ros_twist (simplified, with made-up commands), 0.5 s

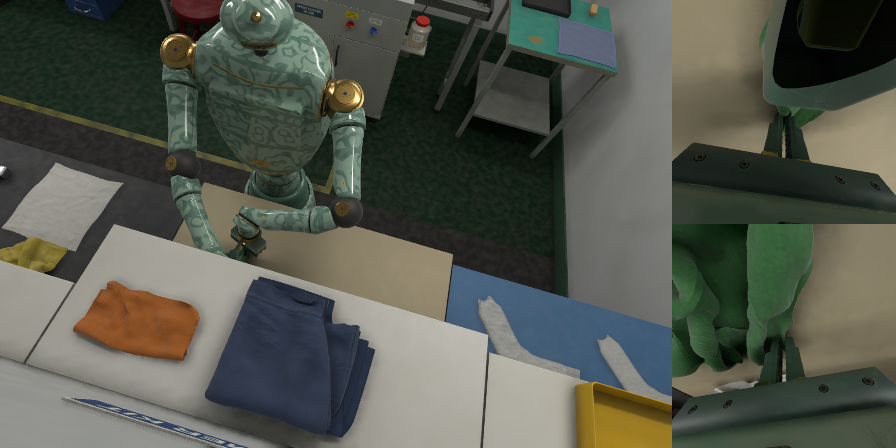R 611 21 16, 30 1 -95, -1 100 1, 7. L 432 52 15, 13 -7 -99, -37 -93 2, 6. Base. Camera 848 350 1198, -46 -3 -89, -26 96 10

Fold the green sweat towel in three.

right_twist: {linear: {x: 0.001, y: -0.004, z: -0.002}, angular: {x: 0.00, y: 0.00, z: 0.00}}
right_gripper: {position: 0.002}
left_twist: {linear: {x: -0.002, y: -0.004, z: 0.000}, angular: {x: -0.01, y: 0.00, z: -0.01}}
left_gripper: {position: 0.007}
cmd_vel: {linear: {x: 0.000, y: 0.000}, angular: {z: 0.000}}
